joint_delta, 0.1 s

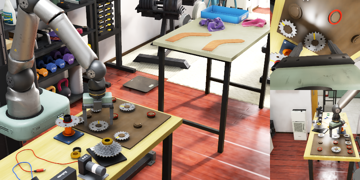R joints 3 15 10 124 -4 42 59, 435 43 30, 0 -1 -100, 76 65 -1, 91. Torso joints 388. Camera 1442 -1097 900, -53 73 -43, 81 58 -1

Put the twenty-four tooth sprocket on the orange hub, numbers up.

R498508497504498487506500
